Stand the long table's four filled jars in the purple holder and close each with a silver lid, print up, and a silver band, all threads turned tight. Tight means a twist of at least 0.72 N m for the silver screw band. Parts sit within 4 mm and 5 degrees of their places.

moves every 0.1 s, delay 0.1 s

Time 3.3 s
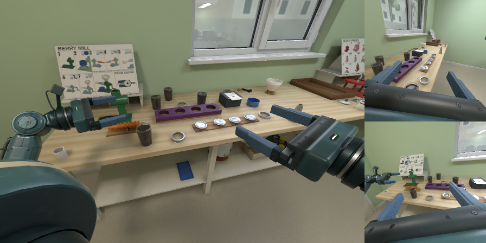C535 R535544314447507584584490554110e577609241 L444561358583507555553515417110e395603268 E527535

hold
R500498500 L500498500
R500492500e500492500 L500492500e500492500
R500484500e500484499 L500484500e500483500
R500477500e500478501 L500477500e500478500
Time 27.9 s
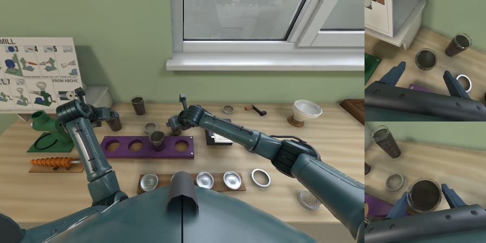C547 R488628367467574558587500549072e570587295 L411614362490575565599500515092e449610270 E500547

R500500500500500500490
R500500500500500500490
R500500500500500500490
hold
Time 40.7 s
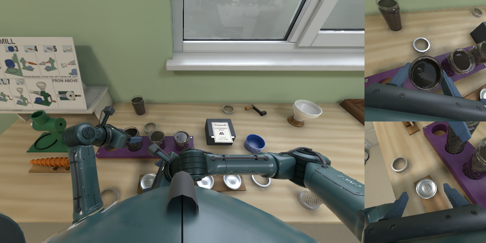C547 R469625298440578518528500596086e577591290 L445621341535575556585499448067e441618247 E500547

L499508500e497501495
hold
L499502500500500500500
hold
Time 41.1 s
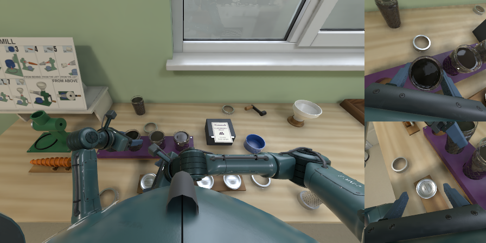C547 R469625298440578518528500596086e576591290 L445625341535575557585500448067e439618244 E500547

hold
hold
hold
hold
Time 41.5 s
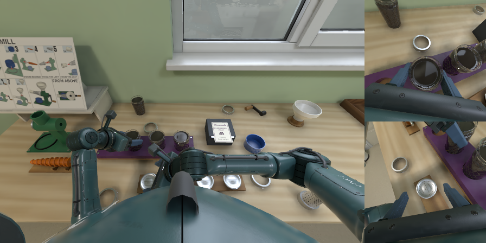C547 R469625298440578518528500596086e576591290 L445625341535574557585500448067e439618244 E500547

hold
L499501500
hold
L500502500499500500519
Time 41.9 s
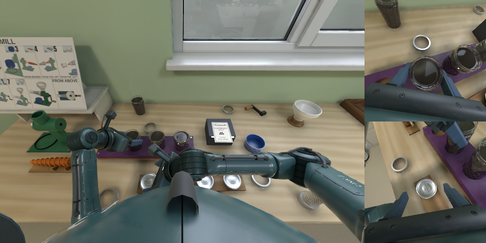C547 R469625298440578518528500596086e576591290 L445625341535574557585500448067e439618244 E500547

hold
hold
L500500500
hold
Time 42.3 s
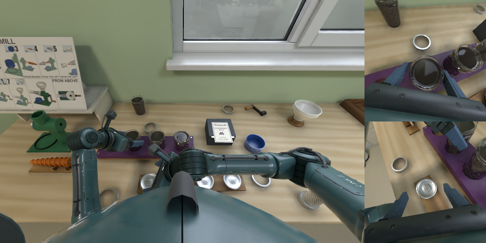C547 R469625298440578518528500596086e577591290 L445625341535575556585499448085e439618244 E500547

hold
L499499499
L498495497
L496490494
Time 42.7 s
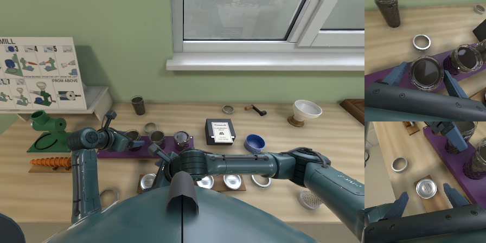C547 R469625298440578518528500596086e576591290 L445625341535575556585499448086e439618244 E500547

L495485491
L494482490
L490478489501498500500
L486475493501495500506
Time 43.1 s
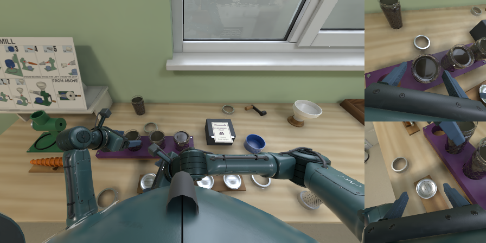C547 R469625298440578518528500596086e576591290 L443619337535575556585499448086e438618245 E500547

L488482514500492500500
L492492538500489500500e500495532
L496498550501488500500e503492536
L496498551501488500500e508490536
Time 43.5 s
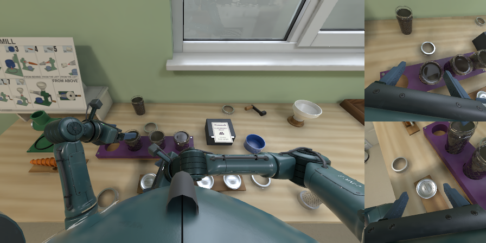C547 R469625298440578518528500596086e577591290 L438612343529574560590499457092e437617253 E500547

L496498551501487499500e520487537
L497498551501487500500e521485536
L497499551501488500500
L496499550501488500500
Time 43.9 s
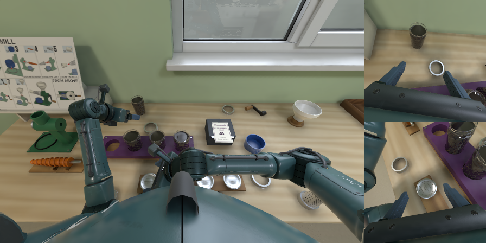C547 R469625298440578518528500596086e576591290 L437611365518574565597499475092e444612268 E500547

L496500548502488500500
L497503544502489501500
L499508535501492501500e512483521
L500511525501495500500e511488514
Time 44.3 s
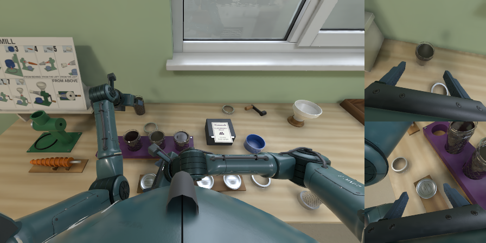C547 R469625298440578518528500596086e576591290 L435611385506573568600500491092e446604281 E500547

L501508513
hold
hold
hold
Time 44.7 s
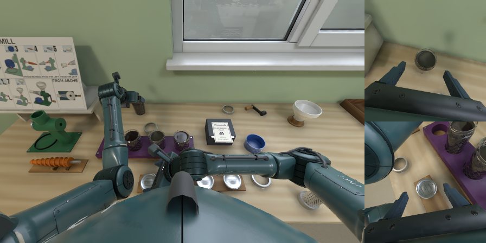C547 R469625298440578518528500596086e577591290 L435614392503572569600500496092e449601285 E500547

L500510510
L501520520
L501525524
L501524523
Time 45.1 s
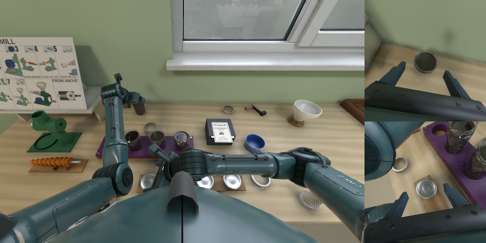C547 R469625298440578518528500596086e576591290 L435618396503572569600500496092e448599287 E500547

L500519519
L500514513
L500507507
hold
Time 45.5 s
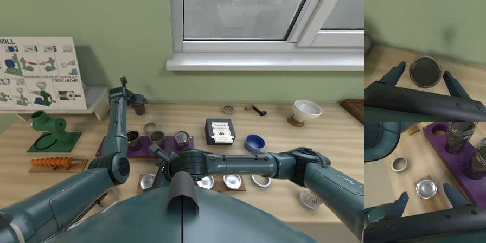C547 R469625298440578518528500596086e577591290 L436627404503572569600500496092e446595292 E500547

hold
L500500500500500500460
L500501500500500500460
L500500500500500500460
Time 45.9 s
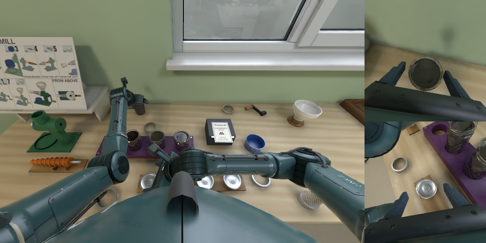C547 R469625298440578518528500596086e576591290 L436627405503572569600500496089e446594293 E500547

L500500500500500500460
L500500500500500500460
L500500500500500500490
L500500500500500500490
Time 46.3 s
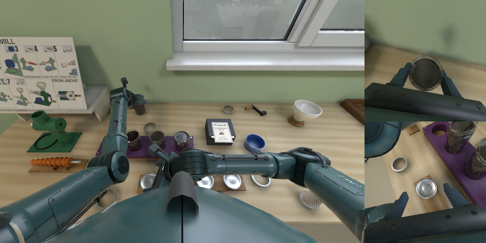C547 R469625298440578518528500596086e577591290 L436627405503572569600500496067e446594293 E500547

L500500500500500500490
hold
hold
hold
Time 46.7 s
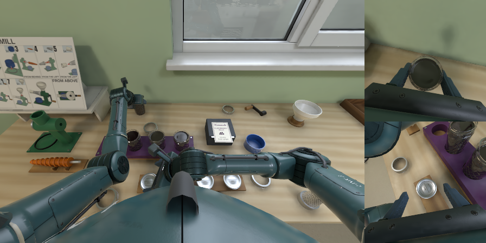C547 R469625298440578518528500596086e577591290 L436627405503572569600500496067e446594293 E500547

hold
hold
Le496501500
Le491502499
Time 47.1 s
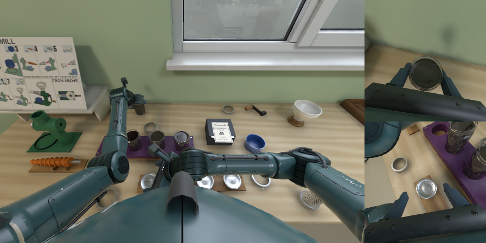C547 R469625298440578518528500596086e576591290 L436627405503572569600500496067e446594293 E500547

L500499500e490502499
L500494500
L500488499
L499478495e510499500
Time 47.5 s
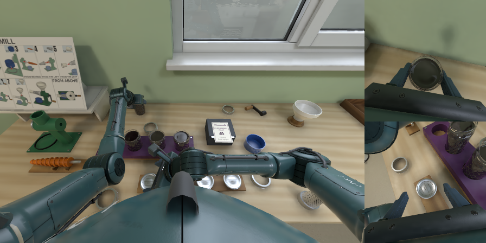C547 R469625298440578518528500596086e577590290 L436627404503572569600500496067e443595292 E500547

L497474487500502500500e515503495
L493476473500503500500
L488482461500503500500
L486489452501504500500
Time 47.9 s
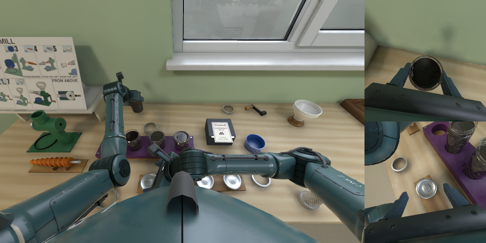C547 R469625298440578517528500596086e576590290 L434618398505573568600499494067e447597290 E500547

L486495448501505501500
L486498446500505501500e496524464
L486498446500505500500e493521464
L485498445500505500500e493519464
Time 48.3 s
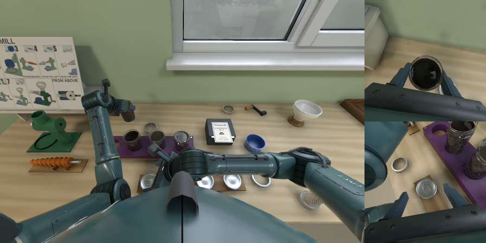C547 R469625298440578517528500596086e577590290 L428615377509572568599500487067e447608276 E500547

L485499445500505500500e494516464
L485499446500505500500e484516460
L485498445500505500500e478514456
L485498445500505500500e483511457
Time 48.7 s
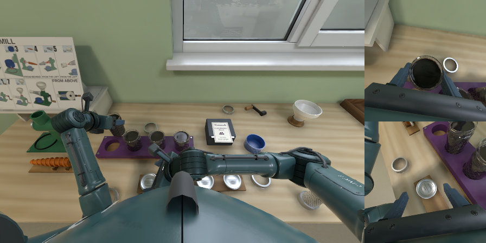C547 R469625298440578518528500596086e576590290 L422615354514572568598500480067e442615260 E500547

L486498447500505500500e490508460
L487499450500504500500e493505462
L488499456500504500500e494503465
L490499465500503501500e490501469
